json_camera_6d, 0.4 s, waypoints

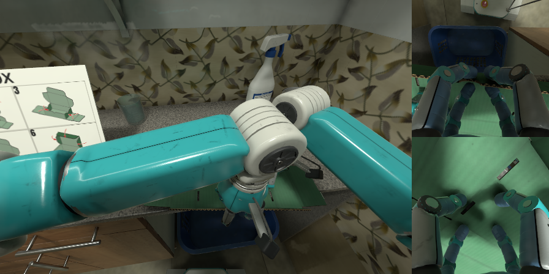R 148 98 420, -5 69 73, -100 -6 -2, 49, tips 0 -31 123, 32 0 123, 0 32 123, -31 0 123. L 64 151 330, 0 71 71, -59 57 -57, 21, tips 0 16 122, 14 0 122, 0 -19 124, -18 0 124. Base. Head 0 45. Camera 383, 0 -71 -71
{"right": {"position": [0.148, 0.098, 0.420], "rotation": [-0.029, 0.725, -0.688, -0.998, -0.056, -0.017], "gripper": 0.049, "thumb": [0.000, -0.031, 0.123], "index": [0.032, 0.000, 0.123], "middle": [0.000, 0.032, 0.123], "ring": [-0.031, 0.000, 0.123]}, "left": {"position": [0.064, 0.151, 0.330], "rotation": [0.805, 0.421, -0.418, -0.593, 0.566, -0.572], "gripper": 0.021, "thumb": [0.000, 0.016, 0.122], "index": [0.014, 0.000, 0.122], "middle": [0.000, -0.019, 0.124], "ring": [-0.018, 0.000, 0.124]}, "base": [0.000, 0.000, 0.000], "head": [0.001, 0.784]}

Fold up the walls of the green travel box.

{"right": {"position": [0.149, 0.101, 0.423], "rotation": [-0.032, 0.726, -0.687, -0.998, -0.061, -0.018], "gripper": 0.043, "thumb": [0.000, -0.026, 0.123], "index": [0.027, 0.000, 0.124], "middle": [0.000, 0.025, 0.123], "ring": [-0.026, 0.000, 0.123]}, "left": {"position": [0.064, 0.149, 0.330], "rotation": [0.806, 0.420, -0.418, -0.592, 0.568, -0.572], "gripper": 0.011, "thumb": [0.000, 0.015, 0.124], "index": [0.019, 0.000, 0.123], "middle": [0.000, -0.010, 0.124], "ring": [-0.010, 0.000, 0.123]}, "base": [0.000, 0.000, 0.000], "head": [0.001, 0.784]}
